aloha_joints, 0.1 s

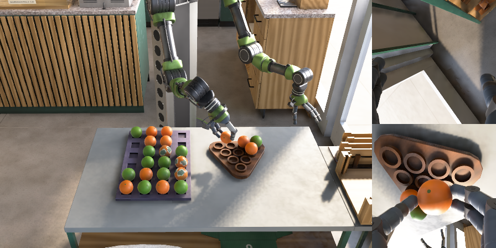R joints 21 30 89 35 -79 162, 680 -340 879, 12 30 -95, -98 -14 -17, 43, tips 0 -30 145, 12 30 147, -12 30 146. L joints 0 25 72 0 -102 0, 687 221 704, 57 0 -82, -82 0 -57, 126, tips 0 75 145, 12 -74 147, -12 -74 147. Torso joints 510. Camera 1500 -1181 1781, -64 50 -59, 62 79 -1
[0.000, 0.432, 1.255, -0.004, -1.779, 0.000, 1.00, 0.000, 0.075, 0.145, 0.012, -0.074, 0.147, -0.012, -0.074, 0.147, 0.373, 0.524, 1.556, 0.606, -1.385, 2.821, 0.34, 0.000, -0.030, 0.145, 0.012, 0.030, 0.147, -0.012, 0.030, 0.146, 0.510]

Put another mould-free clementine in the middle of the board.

[0.000, 0.431, 1.257, -0.003, -1.780, -0.001, 1.00, 0.000, 0.075, 0.145, 0.012, -0.074, 0.147, -0.012, -0.074, 0.147, 0.325, 0.572, 1.439, 0.617, -1.307, 2.857, 0.22, 0.000, -0.025, 0.144, 0.012, 0.025, 0.146, -0.012, 0.025, 0.145, 0.510]
